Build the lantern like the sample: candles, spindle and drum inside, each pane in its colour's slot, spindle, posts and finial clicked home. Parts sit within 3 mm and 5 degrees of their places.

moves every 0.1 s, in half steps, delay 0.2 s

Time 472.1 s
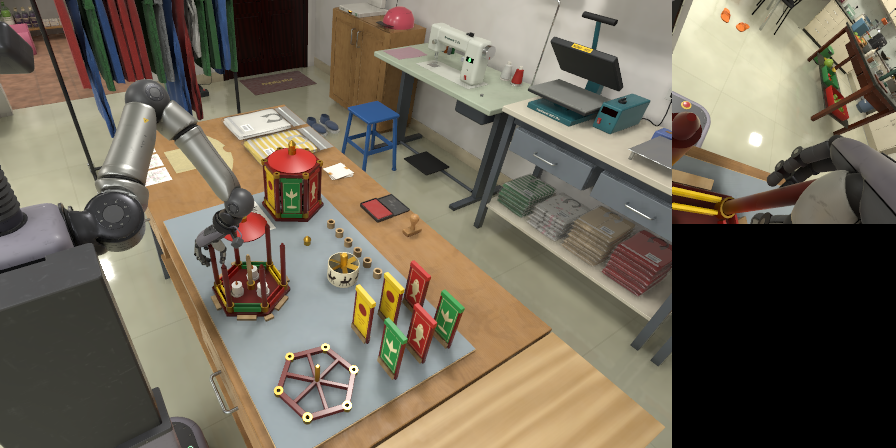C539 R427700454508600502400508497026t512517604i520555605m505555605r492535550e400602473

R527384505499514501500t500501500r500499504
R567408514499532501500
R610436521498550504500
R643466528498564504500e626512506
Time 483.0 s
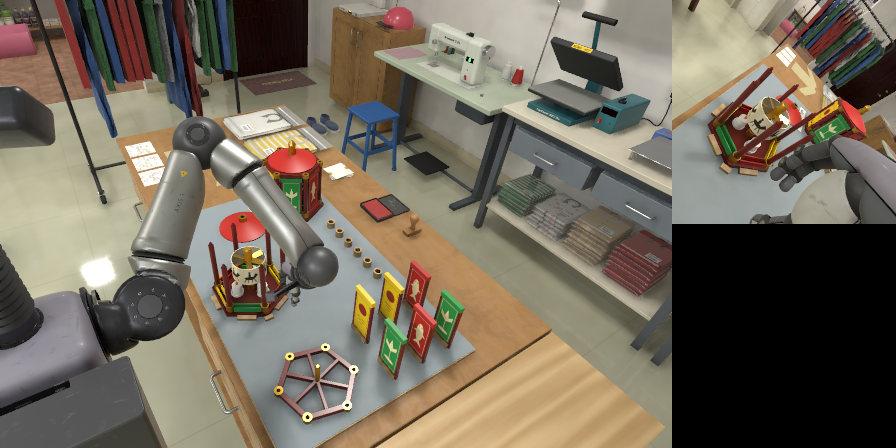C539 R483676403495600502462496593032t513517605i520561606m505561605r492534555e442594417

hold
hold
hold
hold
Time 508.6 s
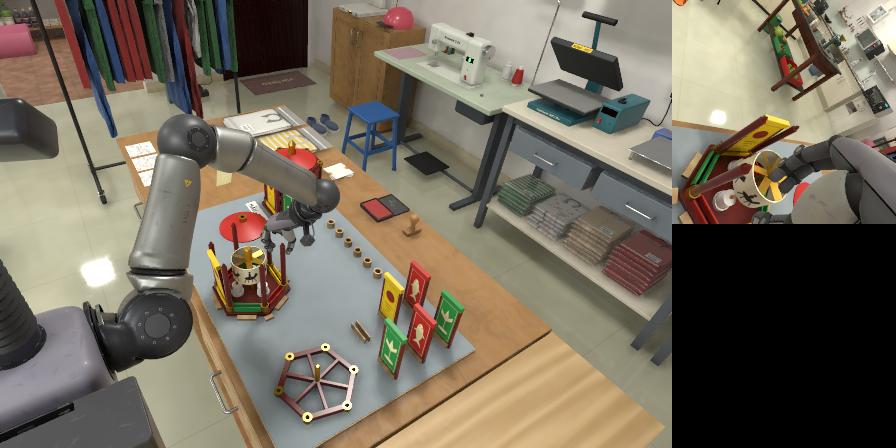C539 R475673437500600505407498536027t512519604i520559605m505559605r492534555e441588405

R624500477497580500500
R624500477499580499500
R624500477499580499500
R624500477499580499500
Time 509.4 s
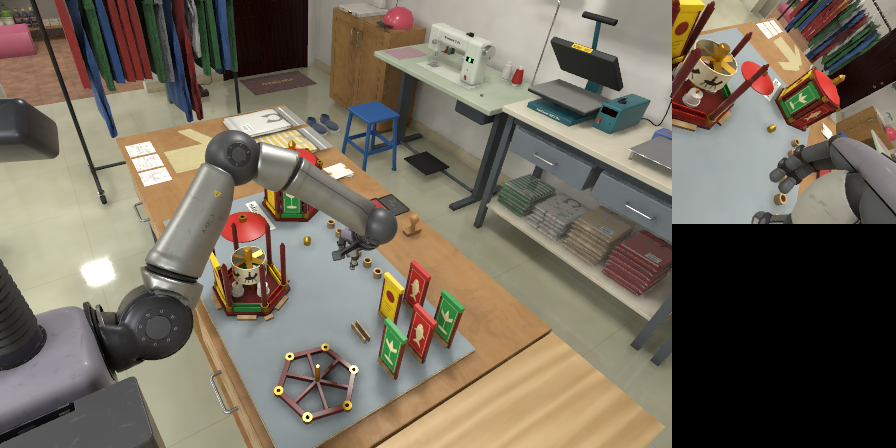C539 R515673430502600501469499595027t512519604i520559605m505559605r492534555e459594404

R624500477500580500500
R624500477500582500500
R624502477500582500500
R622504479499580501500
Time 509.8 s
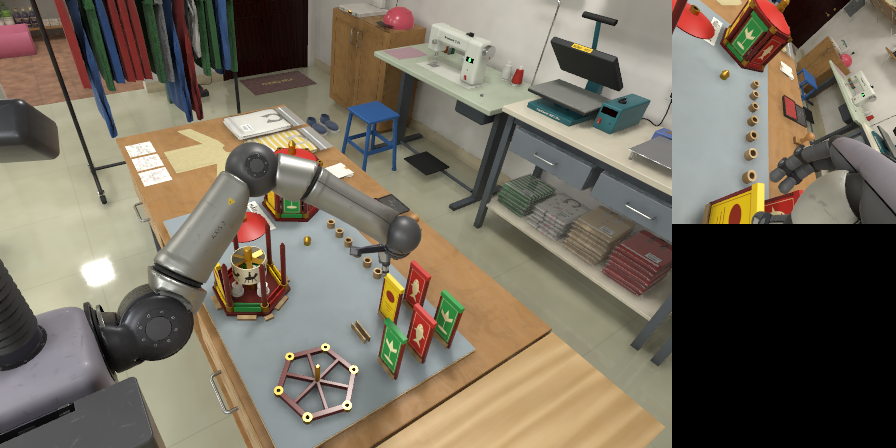C539 R536673426501600500514500599027t512519604i520559605m505559605r492534555e467598404

R622510479500580500500
R622518479500580500500
R620532479500578500500
R612546480500574500500
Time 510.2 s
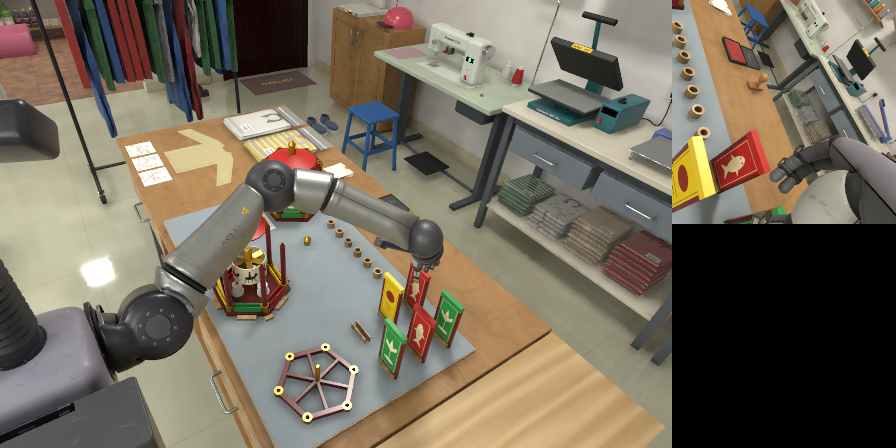C539 R556674422499600499555501583027t512519604i520559605m505559605r492534555e474606404

R587556485501556499500
R556558489501538499500
R526542495
hold
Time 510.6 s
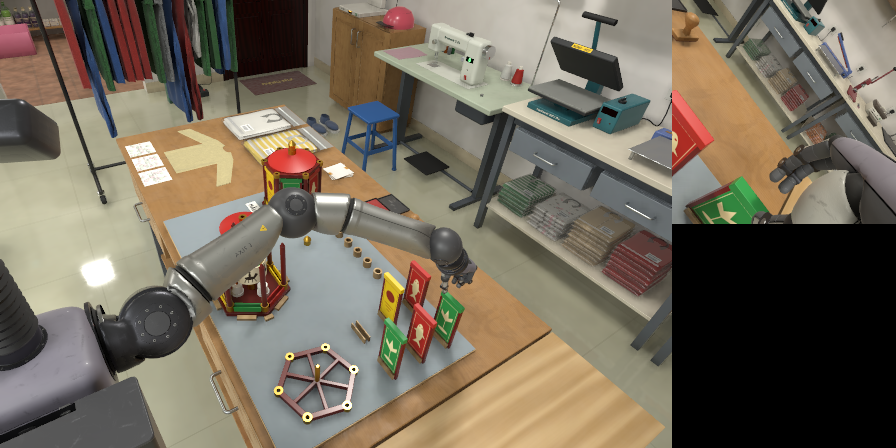C539 R573682419498600500582502557027t512519604i520559605m505559605r492534555e483619402

hold
hold
hold
hold
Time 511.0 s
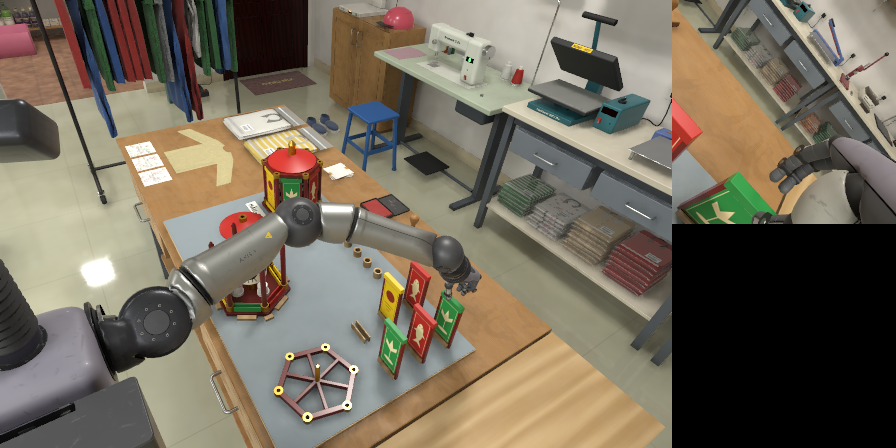C539 R575686419499600500585501552027t512519604i520559605m505559605r492534555e485623401

hold
hold
R496500501
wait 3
R496510498
R496524498500498497500t500504500i500496500m500496500
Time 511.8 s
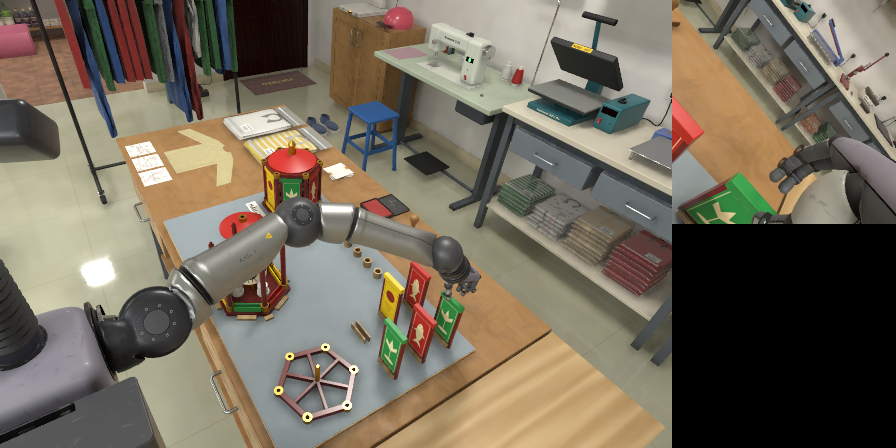C539 R575686419499600500585501552027t512519604i520559605m505559605r492534555e485623401

R494534497t500505500i500495500m500495500
R496534498500498497500m500495500
R496524498t500504500i500495500m500495500
R497512500t500504500i500495500m500495500
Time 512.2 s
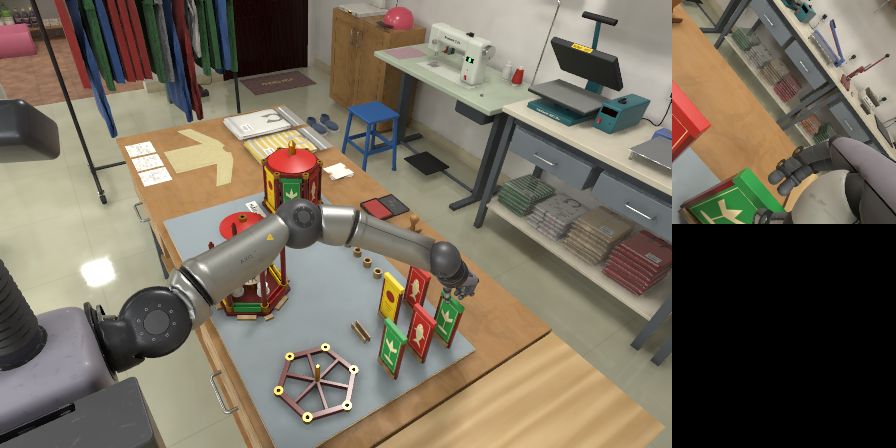C539 R575690419500600500585500553020t512523604i520555605m505556605r492534555e485624401

Ri500495500m500495500
Rt500504500i500495500m500495500
Rt500504500i500495500m500495500
Rt500499500m500499500
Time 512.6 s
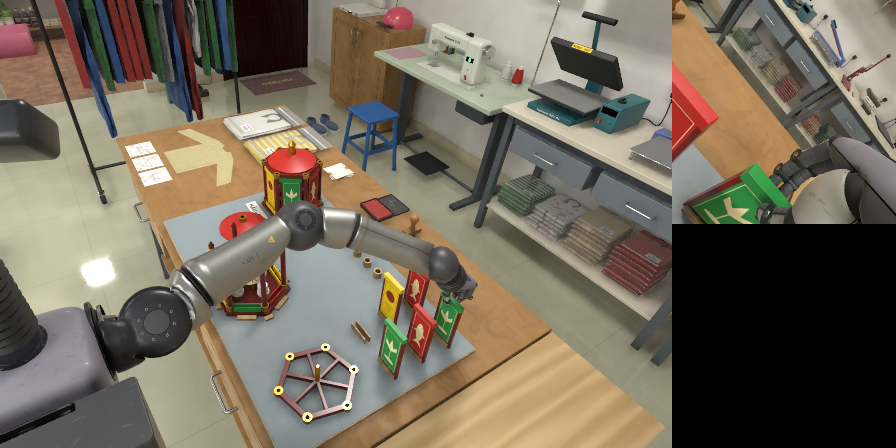C539 R575693419500600500585500553011t513527604i520550605m505550605r492534555e486625400

Rt500504499i499498499m500498499
Rt501510497i499497498m500497498r500500498
Rt501514496i499497498m500495497
Rt501512496i499496498r500500497
R497490500t501512496i499494498m499494497
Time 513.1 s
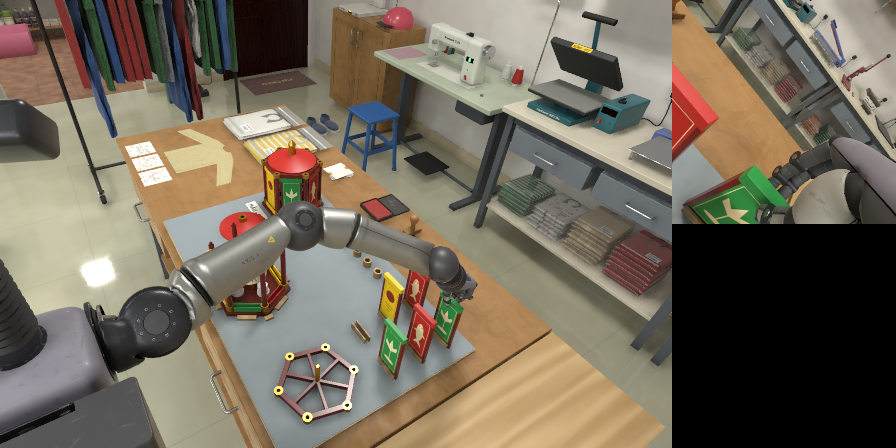C539 R575693419500600500585500553009t512527605i520548605m505548605r492534555e486625400

R497478500r500500498
R497458500t501511497r500500498e494482500
R496438498
R493408501r500500498
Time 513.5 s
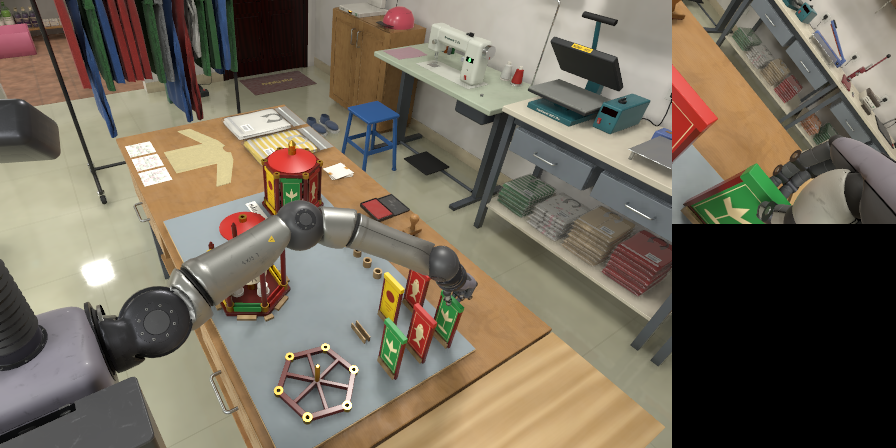C539 R575692419500600500585500553008t513528604i520549605m505548605r492534552e486624401

R484384504500498500500
R464364514500492500500m500494498r500500498
R441360525500486500500
R414368537500480500500
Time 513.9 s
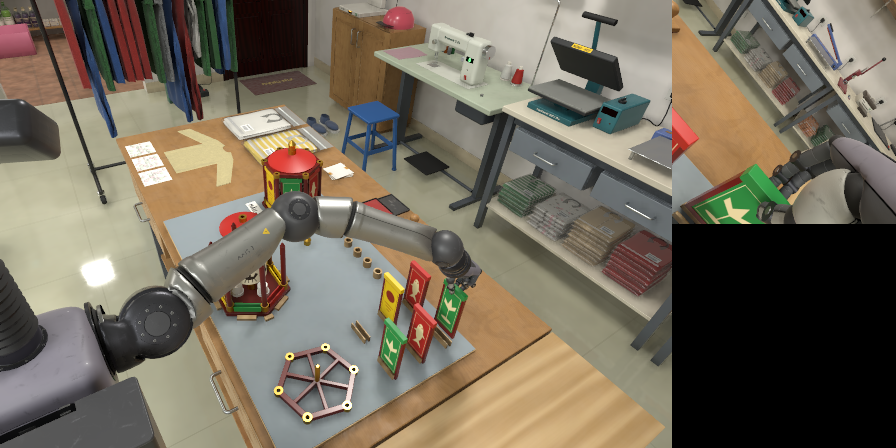C539 R575680419500600500585500553008t513528604i520548605m505548605r492534550e483619402

R392384546500476500500r500501499e408420528
R374406552500472500500
R362424557500468500500
R354442560499466501500
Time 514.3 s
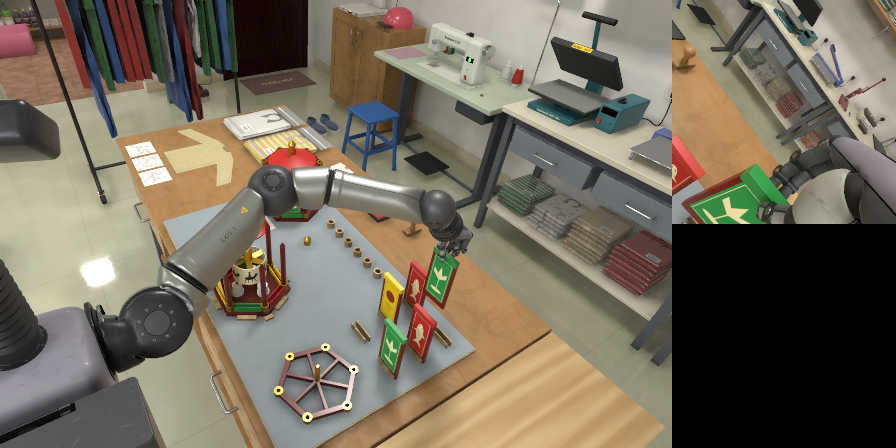C539 R563659424500600500579500561008t513528604i520548605m505548606r492534549e472608406

R349454564499464501500r500501499
R348466565499464501500
R346472567499464501500
R345474565499464501500
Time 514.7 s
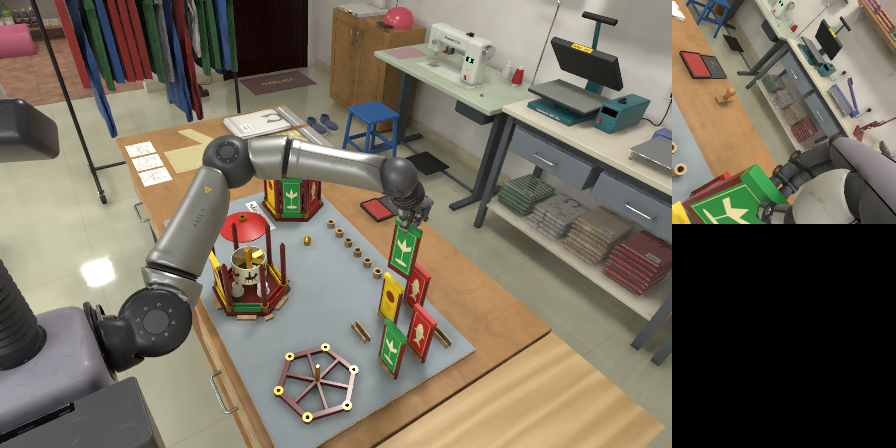C539 R541648434500600500567500574008t513528604i520548605m505548606r492535548e453598410

R345476565500464500500
R346476564501462501500
R346476564501464501500e399488479
R346476564499464501500
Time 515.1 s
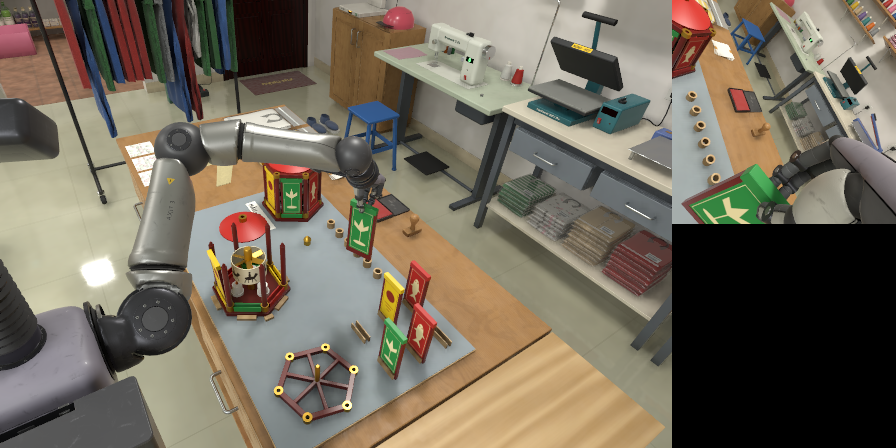C539 R517644445500600500551500586008t513528604i520548605m505548606r492536547e434594411

R346478564499464501500
R346480564499464501500
R346482564501464501500
R346488564501462501500
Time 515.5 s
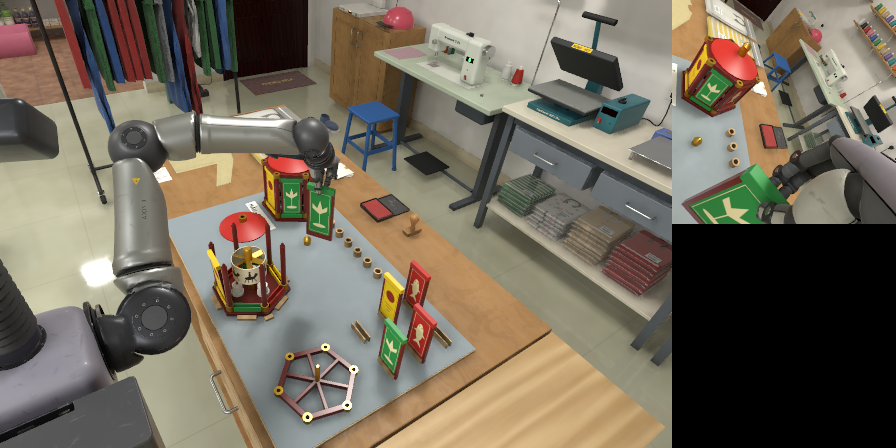C539 R492640456500600500533500595008t513528604i520548605m505548606r492536547e417593408

R346496564500462500500
R352510561500464500500
R364526556499468501500
R398540540501476501500
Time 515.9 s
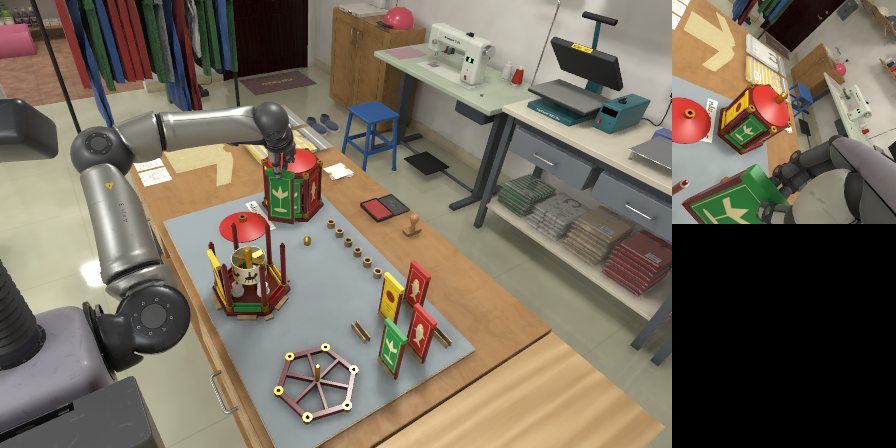C539 R468638466500600500513500599008t513528604i520548605m505548606r492536547e405595404

R434544526
R467534512501492501500
hold
hold
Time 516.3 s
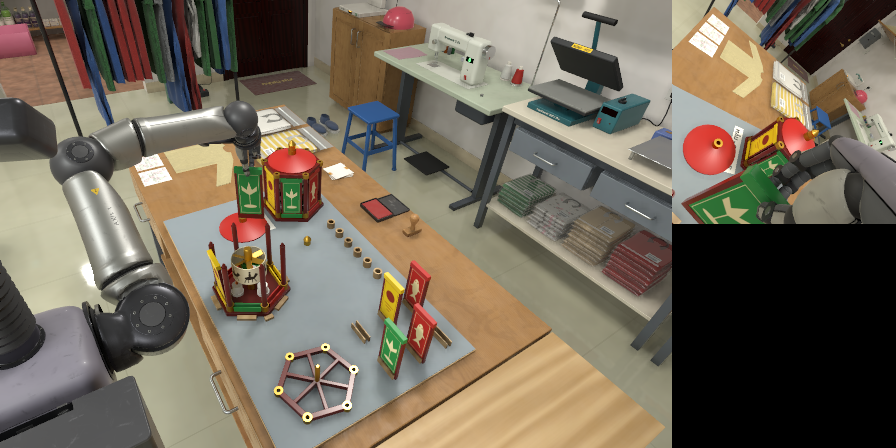C539 R450644474500600500498500600008t513528604i520548605m505548606r492536547e398599402

R499500496500500500500
hold
hold
hold
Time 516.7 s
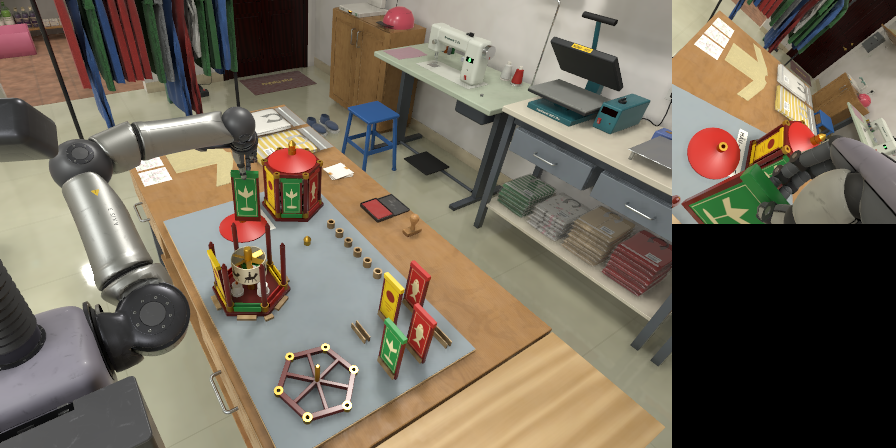C539 R448646475500600500496500600008t513528604i520548605m505548606r492536547e397600402

R500498497
R502498496
hold
hold
Rt500512496r500501500
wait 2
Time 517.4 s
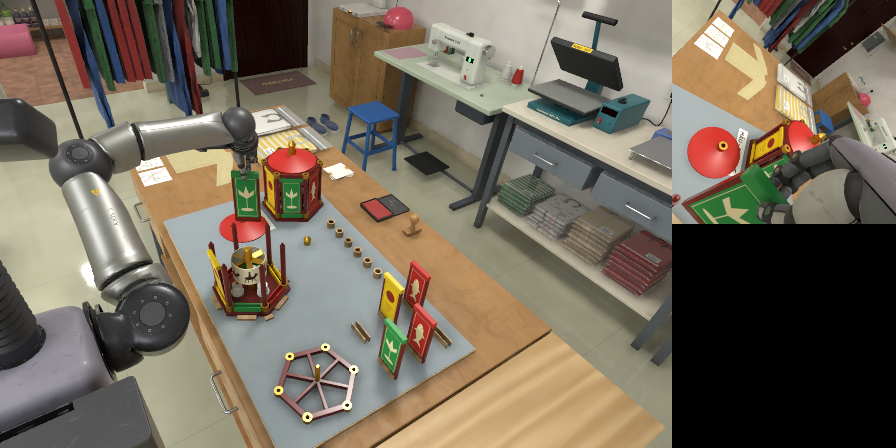C539 R448646475500600500496500600008t513528604i520548605m505548606r492536547e397600402

R499516499500498497500
R499536499
R499566499500496497500
R499586499500498497500
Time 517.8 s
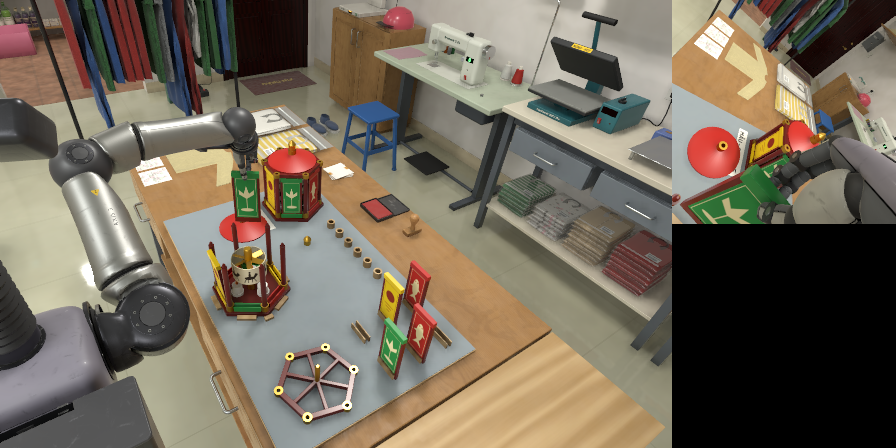C539 R449646475500600500496500600008t512528604i520548605m505548606r492536547e397600402

R500604497
R500612497
R500616497
R500614497
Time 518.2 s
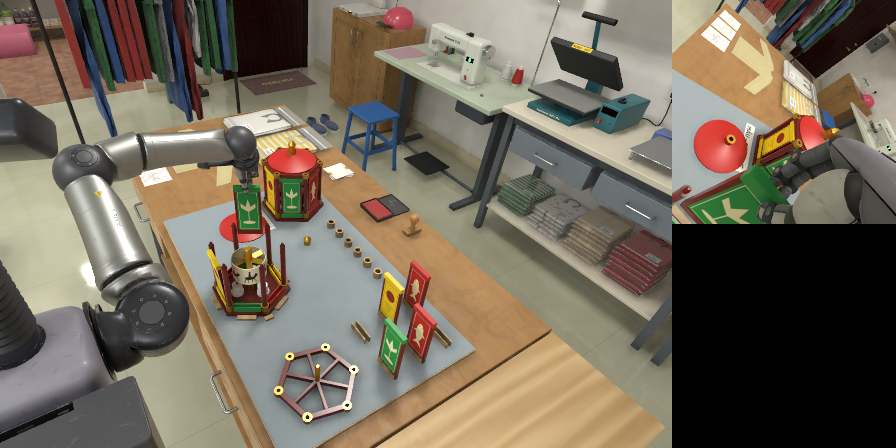C539 R448659475501600499495501600008t512528604i520548605m505548606r492536547e396604405

R499598496
R499576496e498542518
R499546496e497530511
Re498518507
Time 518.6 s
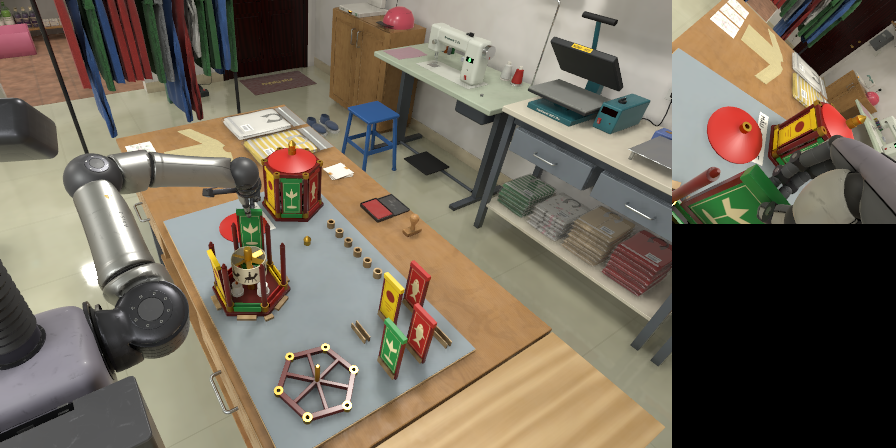C539 R449677475502600499495501600008t512528604i520548605m505548606r492536547e396611409

R499506499
hold
hold
hold
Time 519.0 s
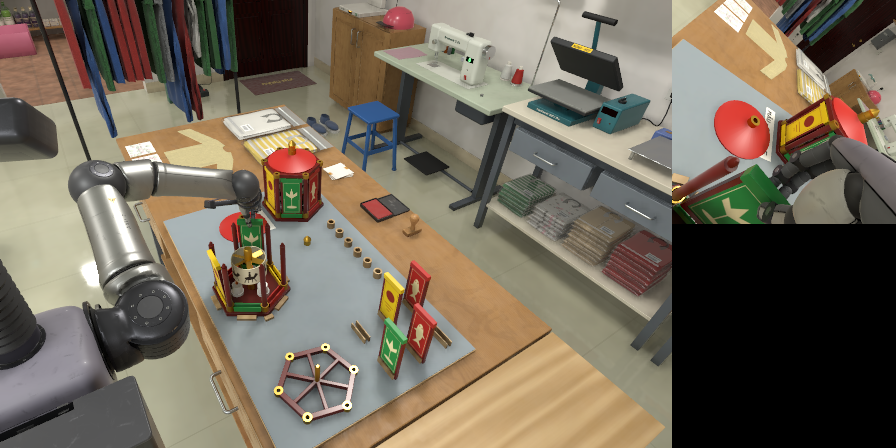C539 R449683475502600499495501600008t512528604i520548605m505548606r492536547e396614410

hold
R499498499
R497502500
R499510501
R497520500
R497528497503498500500
R497532494
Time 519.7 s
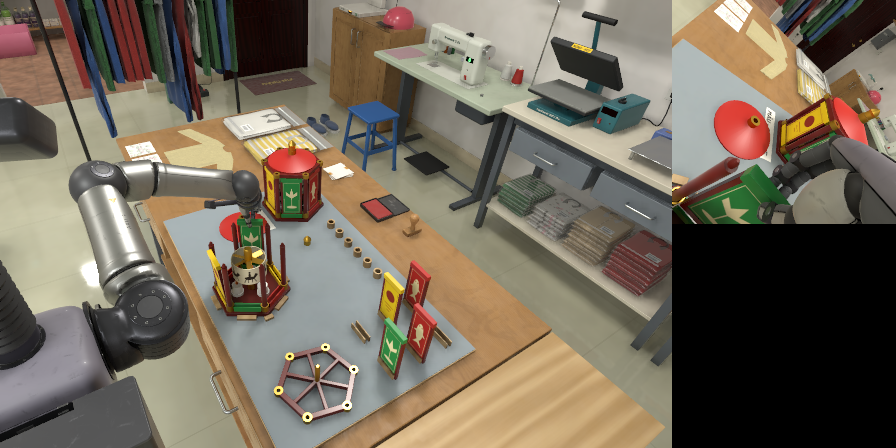C539 R448684475502600499495501600008t512528604i520548605m505548606r492536547e396615410

R499524493
R500512494501500499500
hold
hold
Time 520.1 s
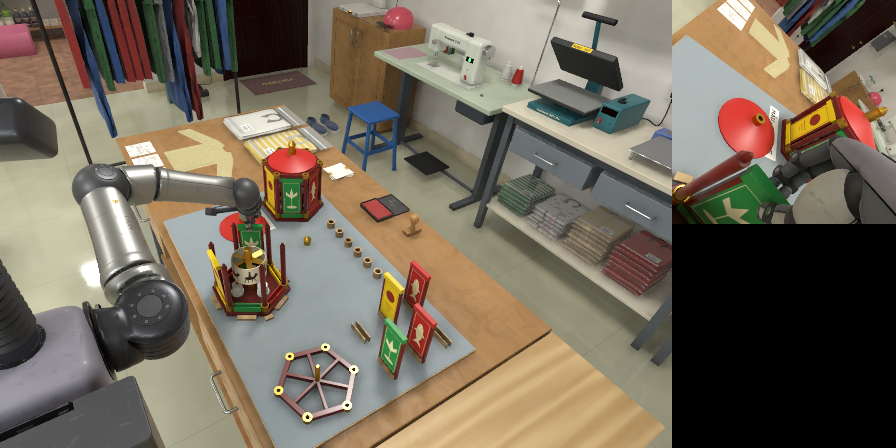C539 R448689475502600501494500600008t512528604i520548605m505548606r492536547e396617411

hold
Rt501506498i500497499m500497498
Rt500501500i500499500m500499500
Rt500499500i500502500m500502500
Rt500498500i500503500m500503500
Rt500497500i500504500m500504500
Rt500492500i500508500m500509500r500499502
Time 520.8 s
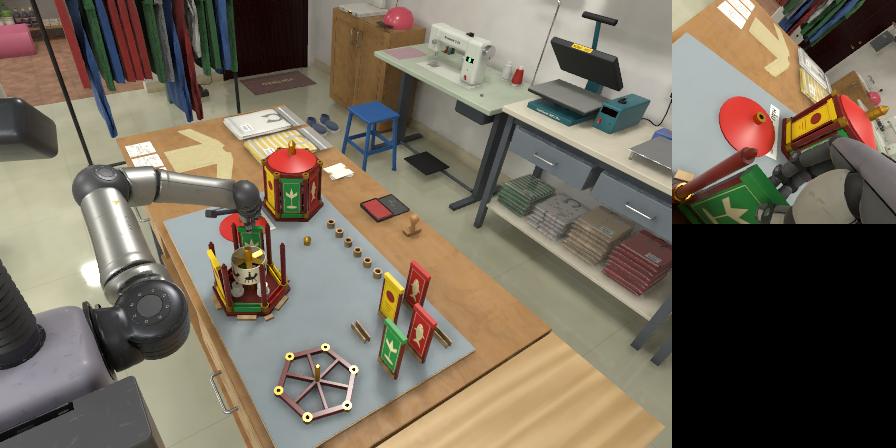C539 R448690475502600501494499600011t512526605i520549605m505549606r492536547e396617411

Rt500489500i500512500m500513500r500498505
Rr500498506
Rt500495500i500507500r500499505
Rr500499504
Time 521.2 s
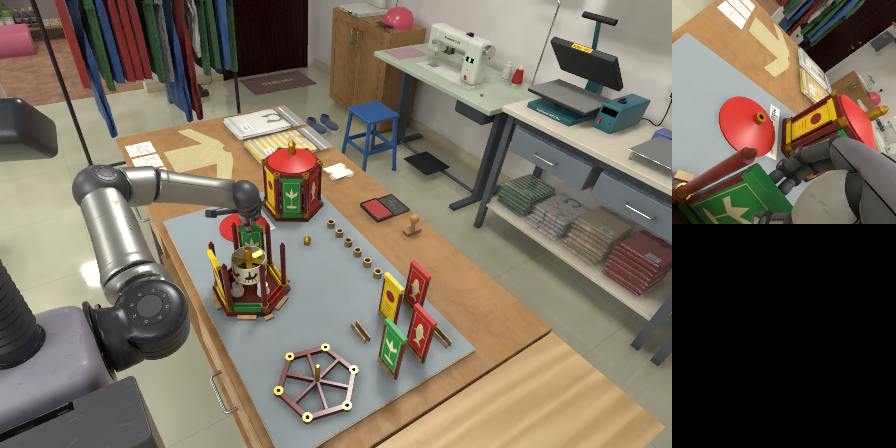C539 R448689475502600501494499600029t512518605i520559605m505560606r492535550e396617411

hold
hold
hold
hold
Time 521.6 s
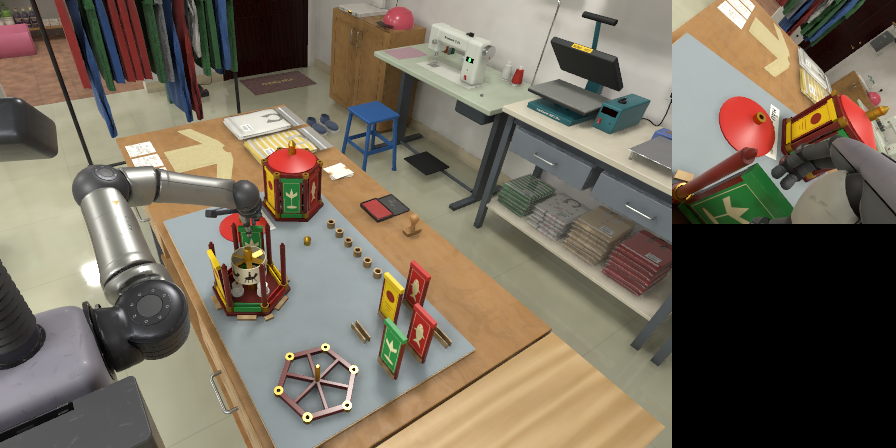C539 R448689475502600501494499600036t512515605i520563605m505564606r492534555e396617411

hold
hold
R499480499
R497460497500498500500
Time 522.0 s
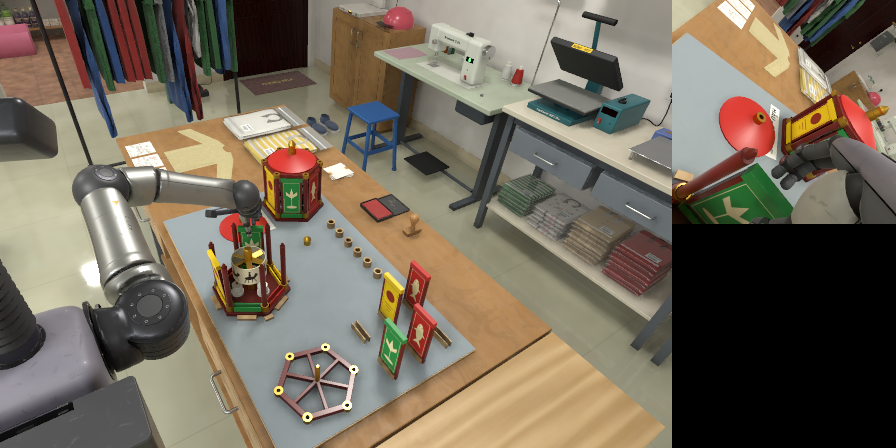C539 R448689475502600501494499600036t512515605i520564605m505564606r492534555e396617411

R495434491501490501500
R492418486501476501500
R488420476500458500500
R483434467500440500500
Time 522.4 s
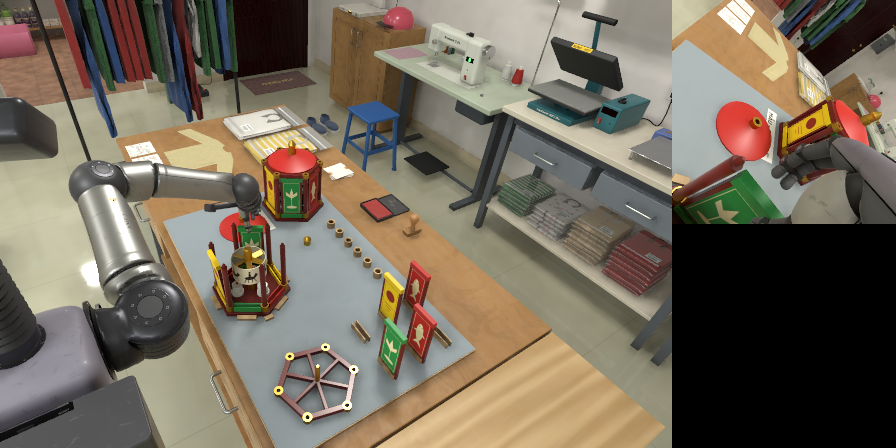C539 R448683474502600501492499600036t512515605i520564605m505564606r492534555e396614410

R480454461500430500500
R479470460499424501500e530476505
R479480460499422501500e531484510
R479486460499422501500e529490511
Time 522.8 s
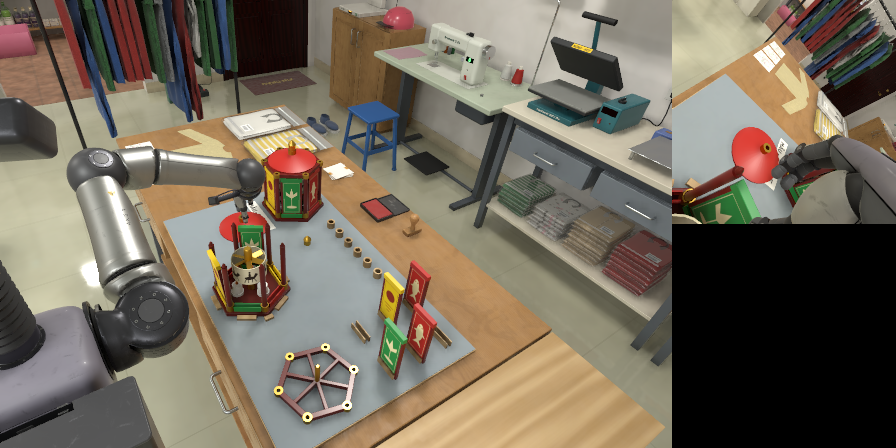C539 R445673470502600502461499592036t512515605i520564605m505564606r492534555e399607408

R477492458499422501500
R477494458499422501500
R477496458499422501500
R479496460499422501500
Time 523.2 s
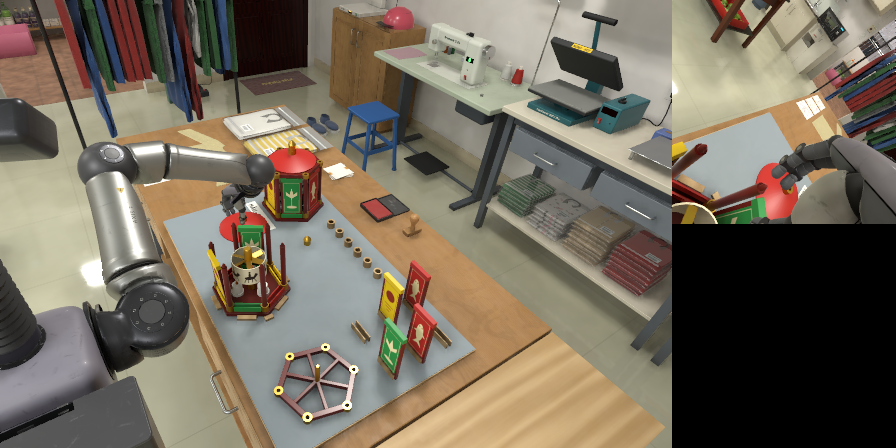C539 R442671464501600501426500567036t512515605i520564605m505564606r492534555e403605410

R479498460499422501500
R479498460499424501500e514494503
R477500458500422500500e513488499
R477502458500422500500e517478495
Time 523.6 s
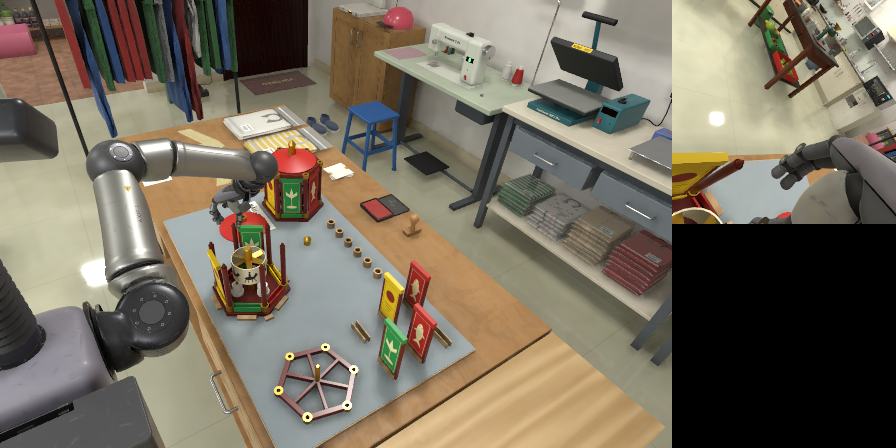C539 R439671457500600501404500529036t512515605i520564605m505564606r492534555e406604411

R477508458500422500500e516478493
R477516458500424500500
R479528460500426500500
R479542462499430499500
